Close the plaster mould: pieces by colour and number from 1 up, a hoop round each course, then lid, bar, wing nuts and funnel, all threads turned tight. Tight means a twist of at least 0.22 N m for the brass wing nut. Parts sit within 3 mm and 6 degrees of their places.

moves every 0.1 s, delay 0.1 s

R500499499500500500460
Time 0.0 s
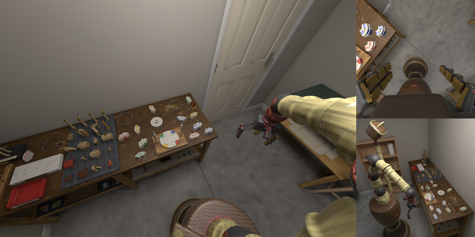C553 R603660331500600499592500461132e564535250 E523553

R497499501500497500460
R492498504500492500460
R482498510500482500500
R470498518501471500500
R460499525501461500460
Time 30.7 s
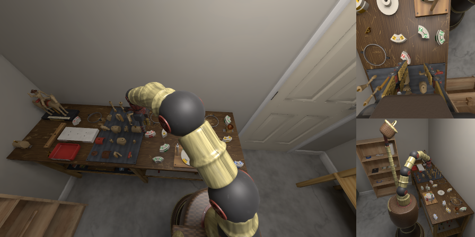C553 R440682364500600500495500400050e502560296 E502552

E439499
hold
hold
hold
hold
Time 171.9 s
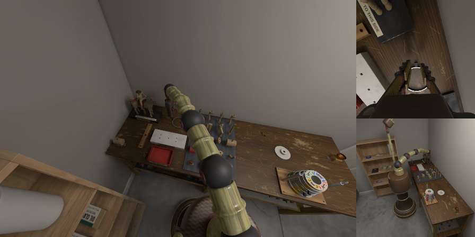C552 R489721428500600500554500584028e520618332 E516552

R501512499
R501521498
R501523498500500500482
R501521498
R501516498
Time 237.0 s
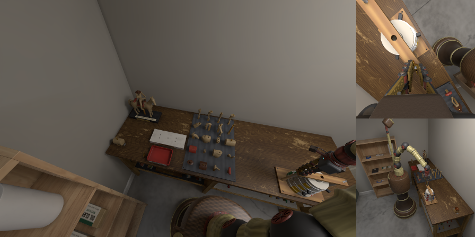C552 R676686298499600500428499431015e602553258 E516552

R499498501500552499500
R499498500501535499500
hold
hold
hold
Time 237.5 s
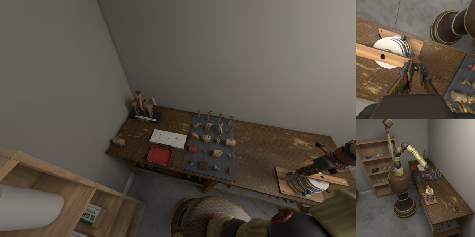C552 R676686298500600500401500490015e602553258 E516552

R499498500500503500521
hold
hold
hold
hold
hold
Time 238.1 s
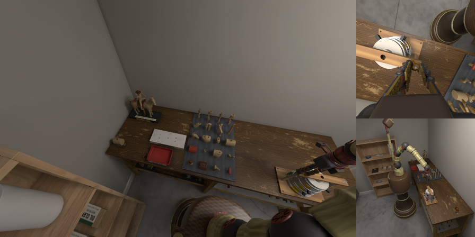C552 R676686298500600500400500492030e602553258 E516552

hold
R499498499
hold
hold
R499491499
R498484499500499500491
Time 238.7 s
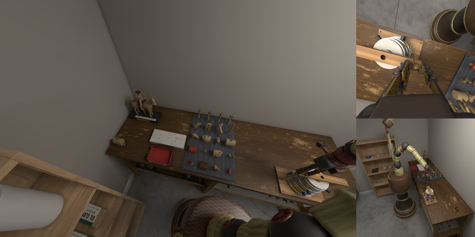C552 R676686298500600500400500492036e602553258 E516552

R498478499
R495479499500499500500
R487484502500496500500
R476492504500491500500
R459498507500485500500
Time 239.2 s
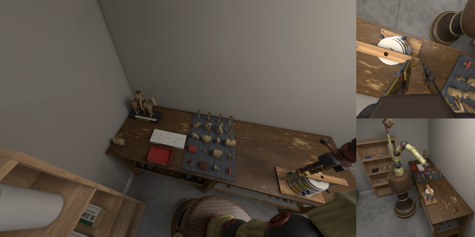C552 R673678298500600500401500488027e597549256 E516552

R446499509500480500500
R437498511500477500500
R435497511500476501500
R433498511500475501500
R434499512500474501500
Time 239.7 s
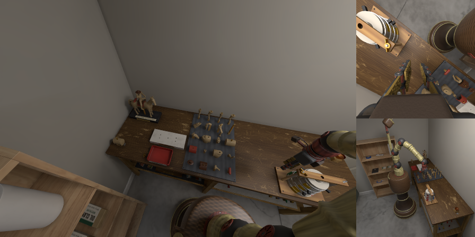C552 R646677303500600499411500454027e582543254 E516552

R433499512500474501500
R433499512500475501500
R433499512500475501500
R433499512500475502500
R433498512501474502500
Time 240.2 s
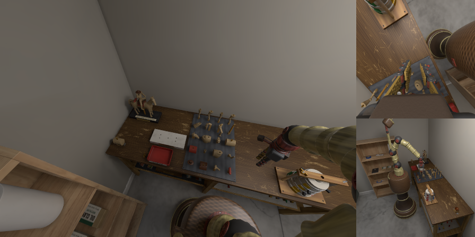C552 R613678310501600499440500420027e566539248 E516552

R434498512501474502500
R434498512501475501500
R434499512500475502500
R433499511500475502500
R434499512500475502500
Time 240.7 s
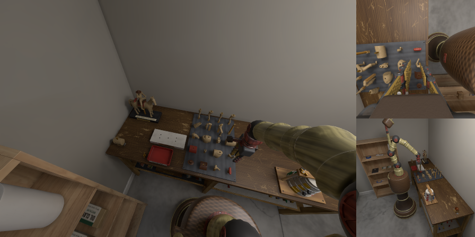C552 R580678316501600499480499402027e557537243 E516552

R434498512500474502500
R434498512500474502500
R434498512501475502500
R434498512501475502500
R433498512500475502500
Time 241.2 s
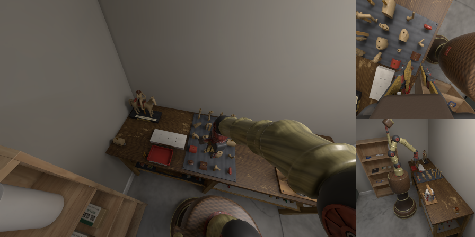C552 R547677322502600500523499403027e552537245 E516552

R433498512500474502500
R433499513500475502500
R434498512500475502500
R434498512500475502500
R434498512500474502500
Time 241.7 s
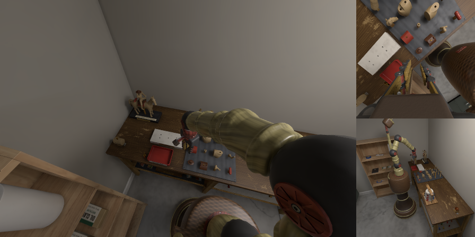C552 R514677328502600499563498422027e544539254 E516552

R434499512500474502500
R434500512500475502500
R434504512500475502500
R434511512500475501500
R436522511500475501500
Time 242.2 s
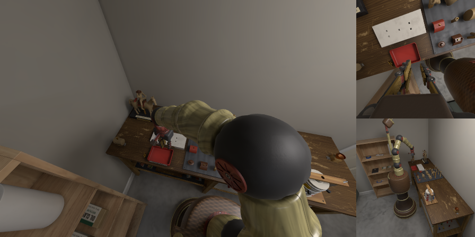C552 R485678334501600499588499452027e530544265 E516552

R438532511500476501500
R443541511501478502500
R446546510501480502500
R450549509501481502500
R452550509501481502500
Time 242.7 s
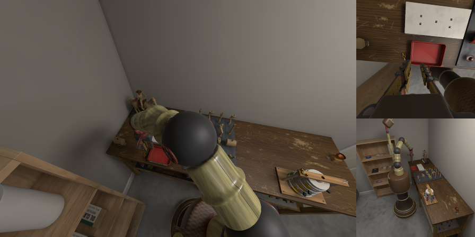C552 R453698339502600499600498494027e509558279 E516552

R460546507501484501500
R469539505501488501500
R482527503501493502500
R493516501
R500505501
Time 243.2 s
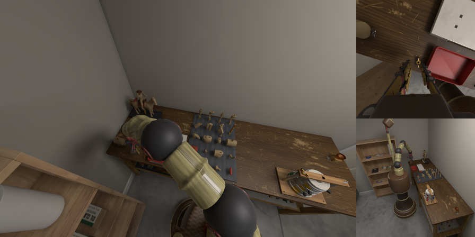C552 R438717342501600500599499515027e494576287 E516552

hold
R501499500500500500500
hold
hold
R505500496500502500500
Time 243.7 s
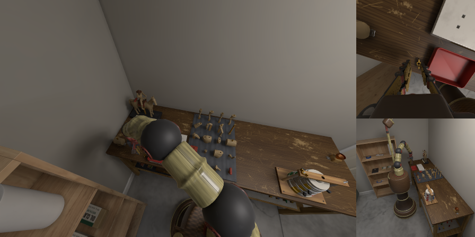C552 R437719343501600500599499515027e493577288 E516552

R510503493500503501500
R511512493
R506520496
R502526498
R500525499500500500487
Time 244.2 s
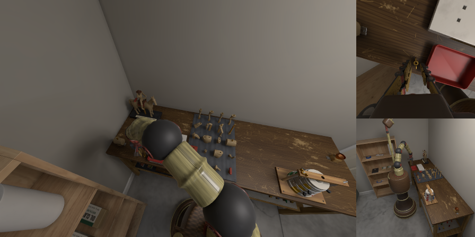C552 R440725341500600500599500513027e493579289 E516552

R500520499
R501515498
R501507499
hold
hold
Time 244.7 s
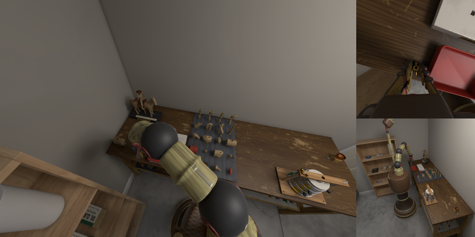C552 R441734341500600499599500513017e491585292 E516552

R501498499501500500492
R501498499500500500492
R501498498500500500492
hold
R501497498
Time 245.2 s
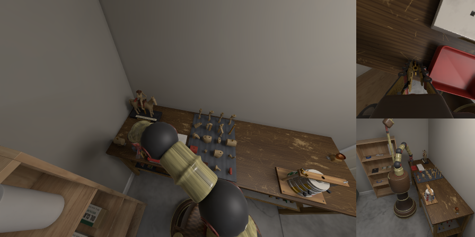C552 R441734341500600500599500513016e491585292 E516552

R500492499
R500485499
R501472499
R501459499
R500446499
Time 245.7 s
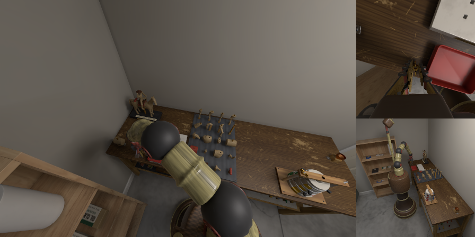C552 R441729340500600500599500513016e493582290 E516552

R501441499
R501445499
R501454499
R500468499
R500480499
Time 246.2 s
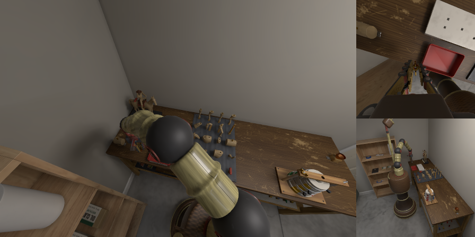C552 R440703341499600500599501513016e499567283 E516552

R500491499
hold
hold
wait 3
R502497498
R503497498
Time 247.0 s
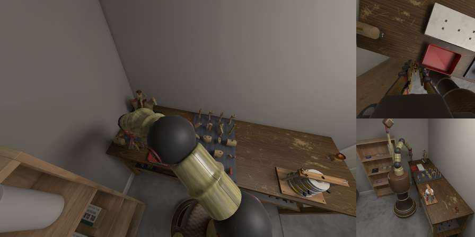C552 R440699341500600500599500513016e501565282 E516552

hold
hold
hold
hold
B500496500
B499487500
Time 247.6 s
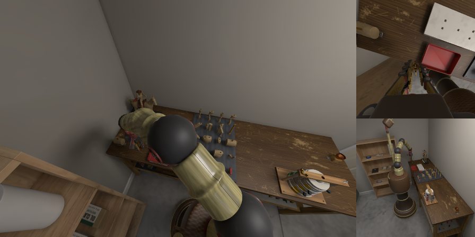C552 R441698341500600500599500513016e501565282 E516552

B499476500
B498466500
B498457500
B497449500
B497441500
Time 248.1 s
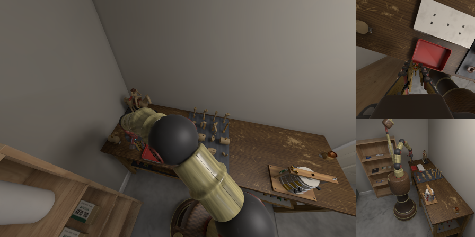C552 R442698340500600500599500513016e500564282 E516552

B497435500
B497430500
B496427500
B496425500
B496425500
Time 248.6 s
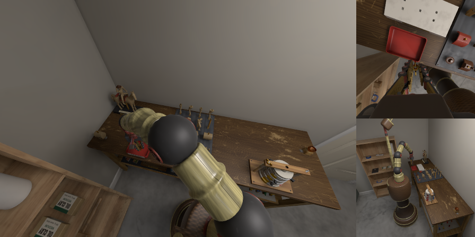C552 R441698341500600500599500513016e498564283 E516552

B496427500
B496430500
B496435500
B497441500
B497449500
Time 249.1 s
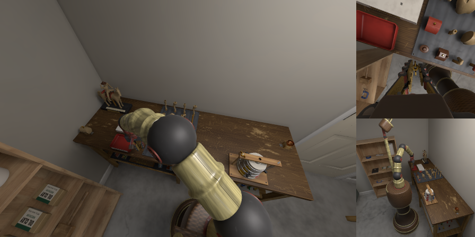C552 R440698341500600500599500513016e497565283 E516552

B498457500
B498466500
B499476500
B499487500
hold
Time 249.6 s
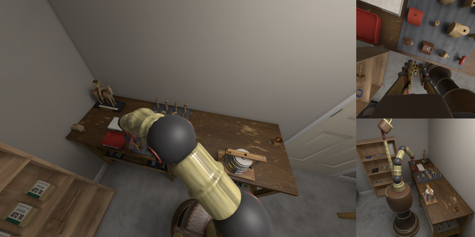C552 R440699341500600500599500513016e498565283 E516552

hold
hold
hold
hold
R509490497
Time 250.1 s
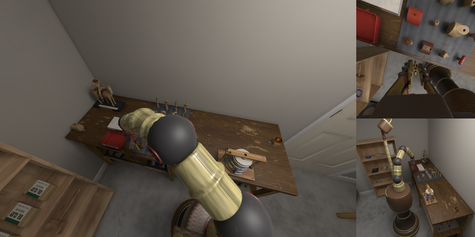C552 R441699341500600500599500513016e501565282 E516552

R516483497500499500500
R530468496500497500500
R543459494500496500500
R554454493500496500500
R561460491500496499500
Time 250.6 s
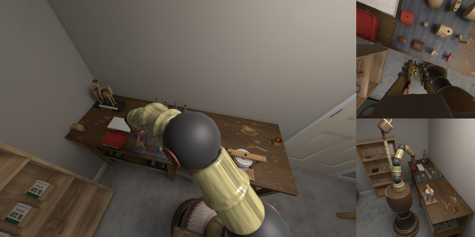C552 R454686339499600500599501517016e511556276 E516552

R565472491500495499500
R567485492499495498500
R568494492499495498500
R568497492500495498500
R569499491500494499500
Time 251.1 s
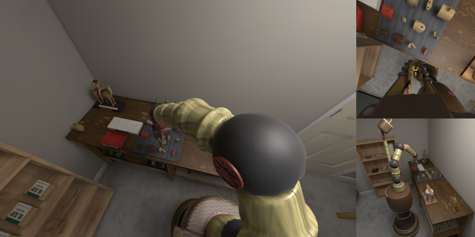C552 R485676336499600500597501525016e530544266 E516552

R569499490500494499500
R569499491500495499500
R569498492500495498500
R569499492500495498500
R569499492500495498500
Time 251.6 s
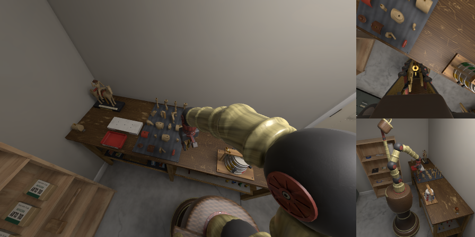C552 R519676332499600500594501534016e544539256 E516552

R569499491500495499500
R570499491500494499500
R570499490500494498500
R569499491500495498500
R569499491500495498500
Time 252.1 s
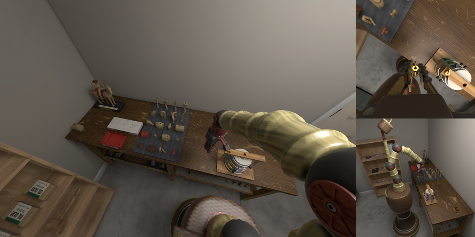C552 R552676328498600500591502542016e552538250 E516552

R569499492500495498500
R570499491500495498500
R570499491500495498500
R570499491500494498500
R569499491499494498500
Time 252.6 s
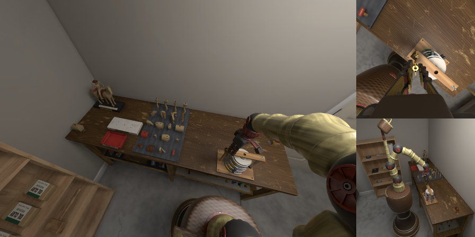C552 R586676324498600500587501550016e559538250 E516552

R569499491499495498500
R568499491500495498500
R563499492500495499500
R555498493500496499500
R540499494500497498500
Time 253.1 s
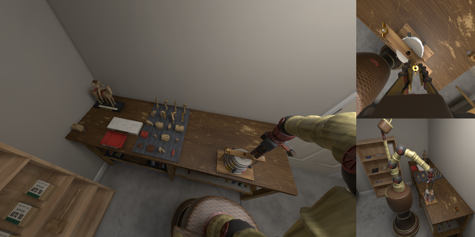C552 R618677320498600500582502558016e569540255 E516552

R525499496500498498500
R510499498
hold
hold
hold
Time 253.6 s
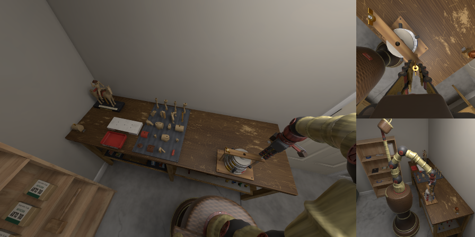C552 R626677319500600500580500560016e574541257 E516552

hold
hold
R499499500
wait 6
R504504497
R507509496
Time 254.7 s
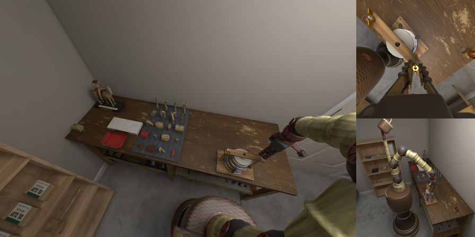C552 R626677320500600500580500560016e574541257 E516552

R507511496
R504509498
R500508498
R498507499
R498504499
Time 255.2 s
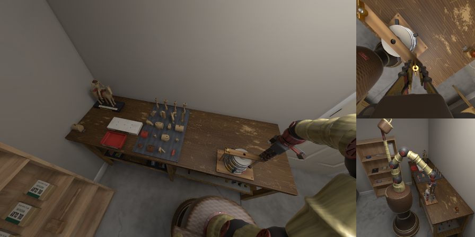C552 R629682319499600500580501560016e577543259 E516552

hold
hold
hold
R499501499
R499504499
R499506499
